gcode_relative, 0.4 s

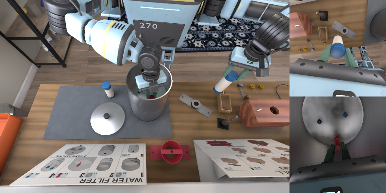R 484 9 221, 20 8 -98, -42 91 -1, 20. L 382 332 297, 0 0 -100, -22 -98 0, 42. Base. Camera 754 14 750, -45 -6 -89, -13 99 0

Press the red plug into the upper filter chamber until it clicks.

T1 G91 G1 X0.1 Y0.0 Z-6.7 A-0.1 B-0.2 C0.0 S0.0
T2 G91 G1 X0.0 Y0.0 Z0.0 A0.0 B0.0 C0.0 S32.4
